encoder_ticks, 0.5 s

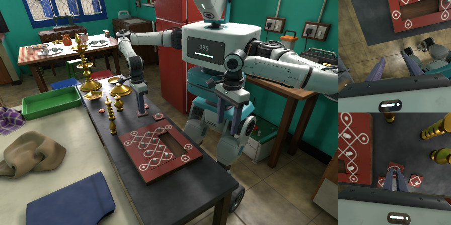R joints 91 58 -100 125 -95 82 -98, 364 -229 57, 0 -1 -100, -26 -97 1, 12. L joints 92 66 -81 140 -81 97 -123, 291 233 146, 0 0 -100, -31 -95 0, 70. Torso joints 335. Base. Camera 885 550 634, -57 -62 -55, -71 70 -5
3086,2706,906,3468,970,2986,935,12,3094,2795,1131,3641,1129,3147,650,70,335,0,0,2048

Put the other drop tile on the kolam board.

3102,2568,922,3416,1012,3002,1253,9,3097,2794,1136,3640,1136,3151,650,70,332,0,0,2048
